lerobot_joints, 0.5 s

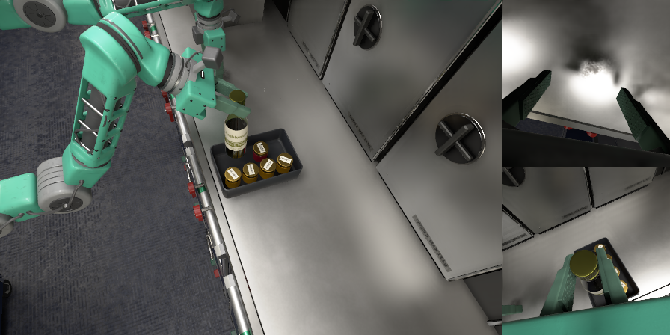R joints 3 22 58 72 128 120 -35, 627 -313 1307, 79 -23 -57, -28 -96 0, 29. L joints -18 97 -13 19 47 -130 65, 666 15 1123, 1 0 -100, 0 -100 0, 104. Torso joints 611. Base. Camera 451 -668 1755, 25 43 -87, 92 -40 7
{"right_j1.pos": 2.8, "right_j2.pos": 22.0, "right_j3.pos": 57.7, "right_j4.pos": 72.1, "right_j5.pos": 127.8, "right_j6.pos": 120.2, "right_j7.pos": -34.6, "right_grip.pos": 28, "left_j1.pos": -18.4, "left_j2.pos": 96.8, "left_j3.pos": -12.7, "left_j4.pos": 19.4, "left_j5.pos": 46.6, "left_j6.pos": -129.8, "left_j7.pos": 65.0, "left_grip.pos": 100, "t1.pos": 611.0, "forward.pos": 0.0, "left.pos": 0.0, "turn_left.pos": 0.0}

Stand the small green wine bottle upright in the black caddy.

{"right_j1.pos": 3.0, "right_j2.pos": 14.7, "right_j3.pos": 54.8, "right_j4.pos": 78.6, "right_j5.pos": 131.2, "right_j6.pos": 114.6, "right_j7.pos": -30.8, "right_grip.pos": 17, "left_j1.pos": -18.4, "left_j2.pos": 97.0, "left_j3.pos": -12.9, "left_j4.pos": 19.2, "left_j5.pos": 46.4, "left_j6.pos": -129.5, "left_j7.pos": 64.8, "left_grip.pos": 100, "t1.pos": 611.1, "forward.pos": -0.2, "left.pos": -0.1, "turn_left.pos": 0.0}
